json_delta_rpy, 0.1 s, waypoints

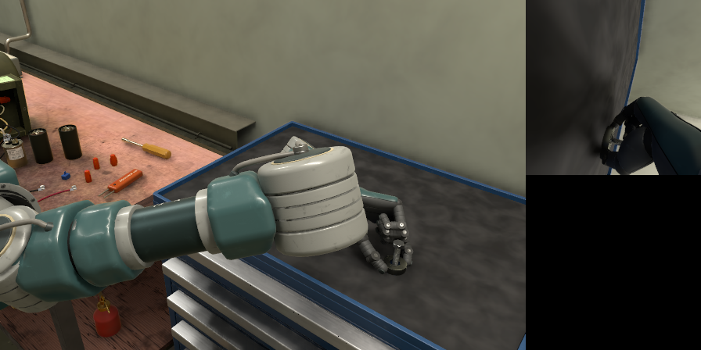R 508 -427 12, -39 -72 -57, 88 -47 0, 18, tips 15 24 124, 16 71 125, 7 43 66, -10 40 59, -21 41 53. Camera -85 -659 529, 65 56 -51, 65 -76 -1

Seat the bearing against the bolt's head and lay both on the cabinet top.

{"arm": {"position": {"x": 0.0, "y": 0.0, "z": 2.0}, "rotation": {"roll": -0.1, "pitch": 0.0, "yaw": -0.6}, "grip": 0.04, "thumb": {"thumb_x": 1.1, "thumb_y": 18.2, "thumb_z": -5.0}, "index": {"index_x": 2.0, "index_y": -19.0, "index_z": -5.0}, "middle": {"middle_x": 0.0, "middle_y": 1.0, "middle_z": -2.0}, "ring": {"ring_x": -0.1, "ring_y": 0.9, "ring_z": -1.4}, "little": {"little_x": 0.0, "little_y": 1.0, "little_z": -2.0}}}
